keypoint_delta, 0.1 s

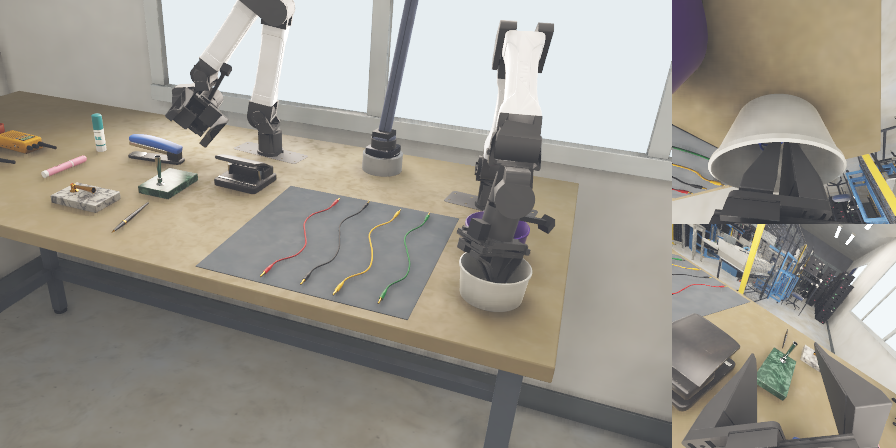R -310 453 1404, -14 13 -98, -77 -64 3, 75. L 296 575 899, -20 96 -19, 44 -8 -89, 5. Camera 1433, 1 46 89, 100 -3 0

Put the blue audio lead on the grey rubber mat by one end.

R500500500 L499487494496499501501498491
